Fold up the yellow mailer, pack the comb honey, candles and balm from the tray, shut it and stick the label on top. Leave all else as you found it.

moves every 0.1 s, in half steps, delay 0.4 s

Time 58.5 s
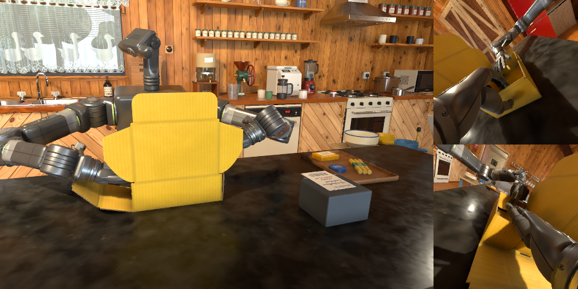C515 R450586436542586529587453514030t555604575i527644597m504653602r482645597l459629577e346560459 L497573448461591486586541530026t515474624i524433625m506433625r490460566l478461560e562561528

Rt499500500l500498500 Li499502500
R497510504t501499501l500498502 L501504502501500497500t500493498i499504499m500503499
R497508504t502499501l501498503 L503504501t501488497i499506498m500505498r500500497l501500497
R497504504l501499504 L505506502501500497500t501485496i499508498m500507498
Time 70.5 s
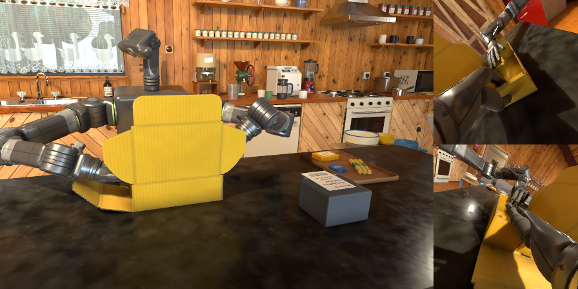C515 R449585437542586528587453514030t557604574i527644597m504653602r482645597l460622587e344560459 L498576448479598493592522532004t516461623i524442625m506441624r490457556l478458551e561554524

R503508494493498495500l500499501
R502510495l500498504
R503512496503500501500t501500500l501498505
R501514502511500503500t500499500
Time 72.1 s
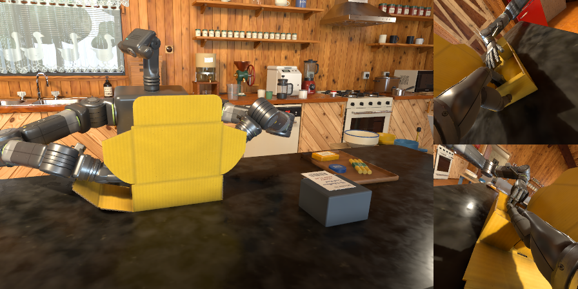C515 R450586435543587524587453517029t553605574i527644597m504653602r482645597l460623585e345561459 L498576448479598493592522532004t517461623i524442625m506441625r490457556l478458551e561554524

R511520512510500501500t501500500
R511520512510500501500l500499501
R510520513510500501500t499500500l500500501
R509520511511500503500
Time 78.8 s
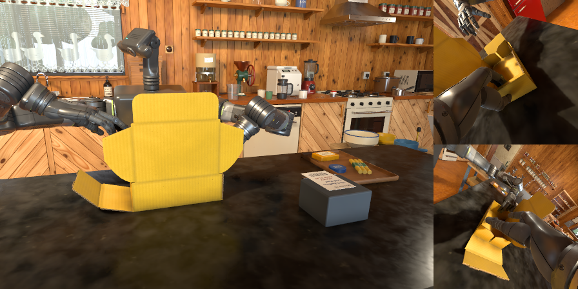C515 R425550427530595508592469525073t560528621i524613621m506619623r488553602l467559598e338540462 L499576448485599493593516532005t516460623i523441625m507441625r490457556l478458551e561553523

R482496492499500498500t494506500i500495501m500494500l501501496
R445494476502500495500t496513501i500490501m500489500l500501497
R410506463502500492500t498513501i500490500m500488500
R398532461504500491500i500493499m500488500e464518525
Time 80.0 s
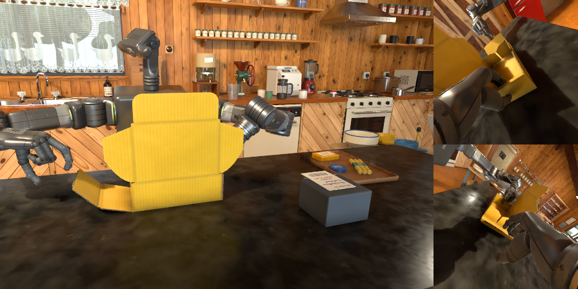C515 R401566418539591511588459524059t515506624i524580626m506579625r490540566l479539560e329548469 L499576448485599493593516532005t516460623i523441625m507441625r490457556l478458551e561553523

R577440528504500482500t500501500i500497500m500499500
R577444528504500486500t500506499i500495499m500495499r500500499l500500499
R579458527t501513497i499492498m500493498r500500497l500500497
R581472526t501518495i499492497m500492497l501500497e528492477
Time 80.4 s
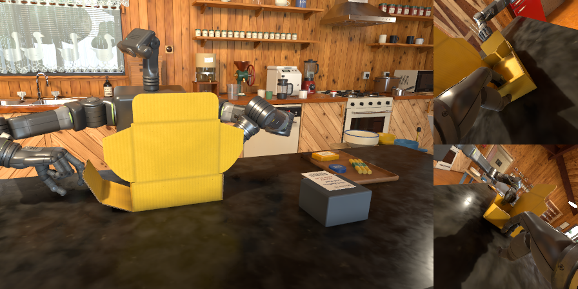C515 R412572421548587510583451525033t515520624i524568626m506567625r490540566l479539560e328553470 L499576448485599493593516532005t516460623i523441625m507441625r490457556l478458551e561554523

R581484526t499499501i500504501m500506502r500500502l500500501e530492476 Lt502486494i499509497
R577496528m500510503r500500502l500500502e531496478
R568508524499500503500t499492503i501507502m500511504e529500479
R555514520498500508500i501505501m500503501r500500501
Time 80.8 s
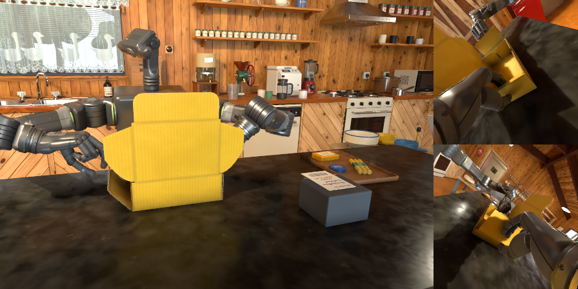C515 R427563426555583512579444524014t516531623i523560624m506560623r490540564l479539558e332553467 L499576448485599493593516532005t516460623i523441625m507441625r490457556l478458551e561554523

R537520513496500514500m500499499
R524520510494500515500m500498499
R514522504495502516500
R511526503496502518500
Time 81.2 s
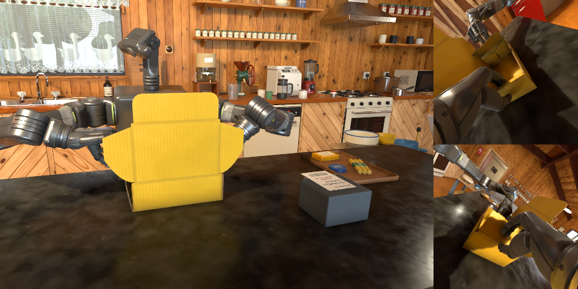C515 R441563430554583512580445524025t515527624i523566625m506569626r490540565l479539559e337552463 L499576448485599493593516532004t516460622i524441625m507441625r490457556l478458551e561553523

R508534502501500518500
R505542502i500499500
R503538501503500505500
R501524502
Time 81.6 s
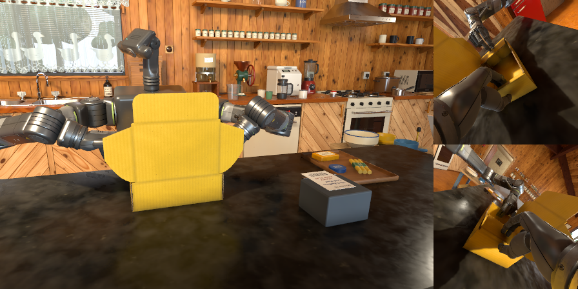C515 R445566432546589510585454525025t515527625i524567626m506567625r490540566l479539559e341550460 L499576448485599493593516532004t516460622i524441625m507441625r490457556l478458551e561554523

Rm500498500
Rt501502499i500498499
hold
hold
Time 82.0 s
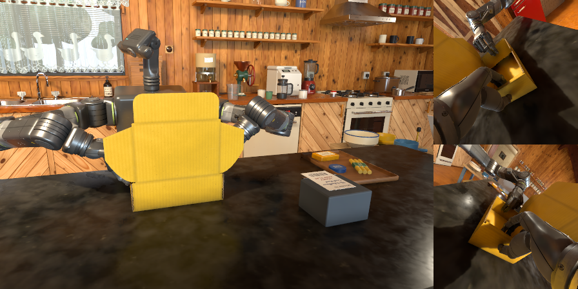C515 R446573432540591511588459525027t514526625i524568626m506568625r490540566l479539559e343551459 L499576448485599493593516532004t516461622i524442625m507441625r490457556l478458551e561554523

hold
R498504501t501505499i499498500m500497499r500501499 Lt503485494
R497504499t501512498i499495499m500494498r500500497l500500498
R496504497501500502500t502518495i499492498m500491497
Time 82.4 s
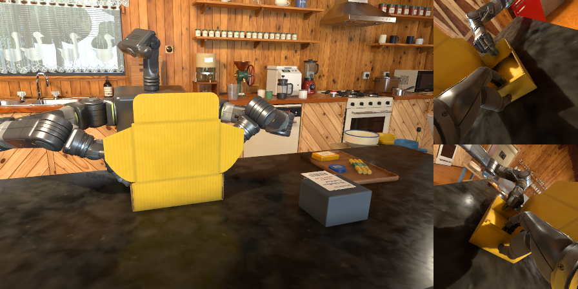C515 R446573432540591511588459525026t515526624i524567625m506567625r490540566l479539559e343551459 L499576449485599493593516532004t516461622i524442625m507441625r490457556l478458551e561554523

R496504497500500504500i499492498r500500497l501500497
R497502499t502515495i499493498m500492497r500500497
R498500501497500504500t501513496r500500497l501501498
R498500501499500503500i499493498m499492497r500500497l500500498
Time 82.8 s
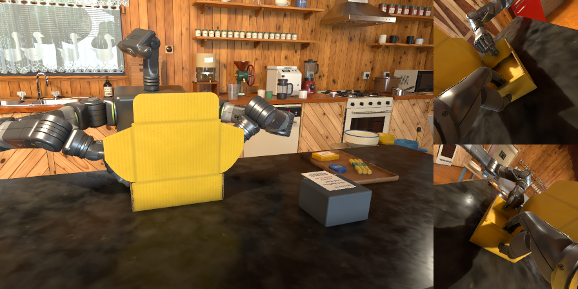C515 R445574432539591511588459525021t515529624i523565625m506565625r491540564l478539558e343551459 L499576449485599493593516532004t517461622i524442625m507441625r490457556l478458551e561554523

Rr500500497l500500498
Rl500500498
Rr499501498l500501498
hold
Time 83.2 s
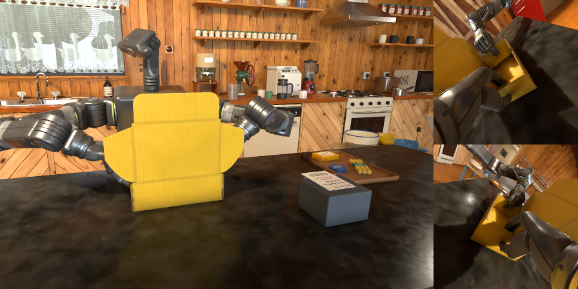C515 R445574432537592510589462525016t515533623i523563624m507563624r491540561l479540555e343551459 L499576448485599493593516532004t517461622i524442625m507441625r490457556l478458551e561554523

R500500500499500503500t502522492i499488496m500487495l500501499
R499500503497500506500t504529487i498484494m499484492r500501499l500501499e502484499
R499498503498500508500t504529487m499483492
Rt504530487i497483494m499483492r500501499
R501498502t504529487r500502499
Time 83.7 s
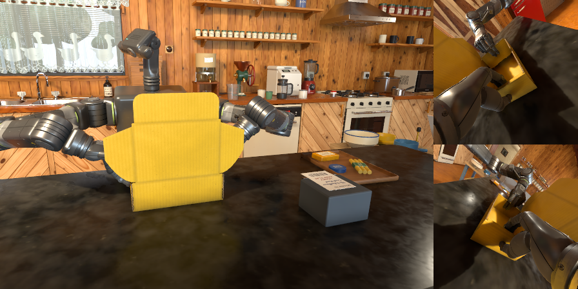C515 R445574432536593510589462525015t515533623i523563624m506563624r490541558l479541552e343551459 L499576449485599493593516532004t517461622i524442625m507441625r490457556l478458551e561554523

Rl500500499
hold
hold
R501504502t503527488i499486494m500485493
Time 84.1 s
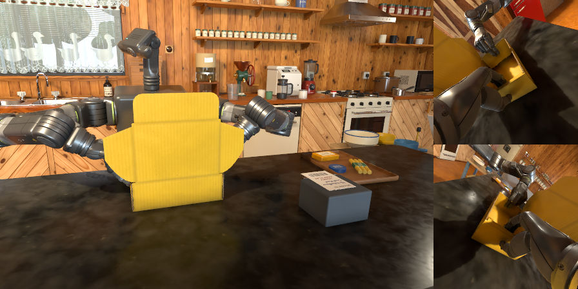C515 R445575432533594509591466526012t514535623i523561624m506562624r490542557l478542551e344548459 L499576448485599493593516532004t517461622i524442625m507441625r490457556l478458551e561553523

R501508502t503524490i499487495m500486494
R499512503498500501500t503523491i499488496m499487495
R499516503499500503500t502521492
R499520503498500505500t502520492i498489496m499488494
R501522502499500507500t502519493
R501522502499500507500t502517494m500488495
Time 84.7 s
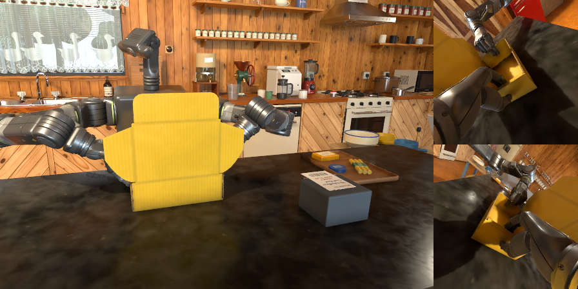C515 R445575432533594509591466525012t515535623i524561624m507562624r490543556l478542551e344548459 L499576449485599494593516532004t517461622i524442625m507441625r490457556l478458551e561553523

R501524502499500507500
R501526502499500507500t503518493i499491497m499490496
R501528502500498509500
hold
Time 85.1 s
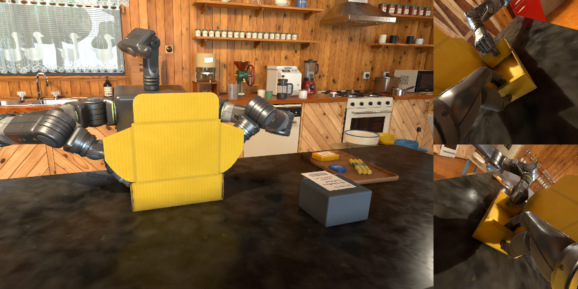C515 R444575432531595508591468525010t514537622i523561624m506561624r490543556l478542551e344548459 L499576449485599494593516532004t517461622i524442625m507441625r490457556l478458551e561553523

hold
hold
hold
Rt503516494 Lm499508497
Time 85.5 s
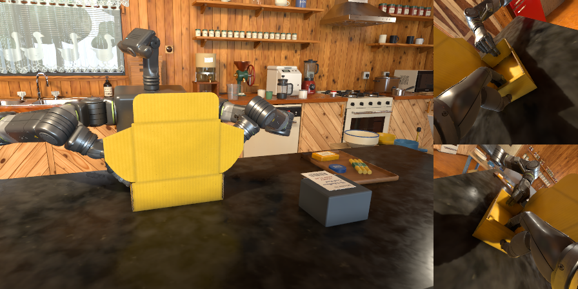C515 R444575431528596506592472526008t515538622i523560624m506561624r490543556l478542551e344547458 L499576449485599494593516532004t517461622i524442625m507441625r490457556l478458551e560553523

R501526502503500505500t504524489i498488495m500487494
R501524502501500511500t504526488i498487495m500486494
R501522502501500513500t504528487i498485495m499485493
R501522502502500512500
